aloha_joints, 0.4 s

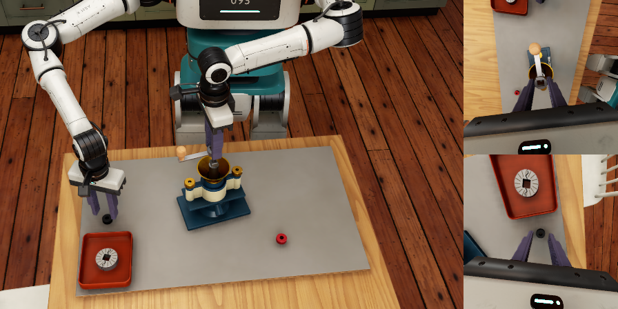R joints 76 56 -97 86 -97 71 -132, 486 -357 55, 0 0 -100, -28 -96 0, 40. L joints 107 -2 -102 75 -70 83 1, 446 -71 256, 0 0 -100, -96 -30 0, 34. Torso joints 387. Base. Camera 1342 -95 1254, -66 5 -75, 4 100 3
[1.864, -0.035, -1.781, 1.315, -1.227, 1.443, 0.025, 0.26, 1.325, 0.976, -1.689, 1.497, -1.693, 1.242, -2.307, 0.31, 0.387, 0.000, 0.000, 0.000]

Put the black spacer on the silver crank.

[1.851, -0.032, -1.789, 1.327, -1.239, 1.425, 0.034, 0.18, 1.306, 0.968, -1.693, 1.488, -1.704, 1.220, -2.303, 0.31, 0.387, 0.000, 0.000, 0.000]
